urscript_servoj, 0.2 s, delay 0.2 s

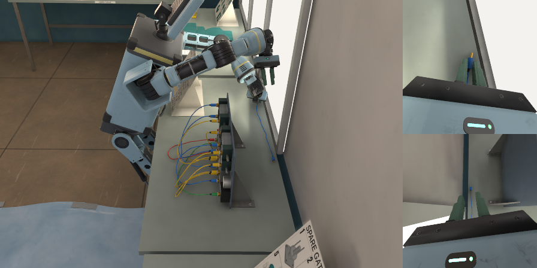R joints 141 3 -117 65 96 -108 129, 583 -147 361, 12 -62 -77, -98 -18 0, 26. L joints 106 10 -122 63 65 -82 132, 620 225 31, 24 61 -76, 93 -38 0, 12. Torso joints 443. Base. Camera 242 -1672 1218, 2 80 -61, 100 -1 1
servoj([2.4580, 0.0609, -2.0358, 1.1376, 1.6831, -1.8882, 2.2504]) # right
rq_move(195) # right
servoj([1.8537, 0.1783, -2.1289, 1.0932, 1.1416, -1.4383, 2.2965]) # left
rq_move(227) # left
set_torso([0.443])
set_base([0.000, 0.000, 0.0000])

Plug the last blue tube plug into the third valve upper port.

servoj([2.4558, 0.0607, -2.0364, 1.1374, 1.6827, -1.8872, 2.2508]) # right
servoj([1.9155, 0.3753, -2.1418, 1.4774, 1.0734, -1.5131, 2.4684]) # left
rq_move(255) # left
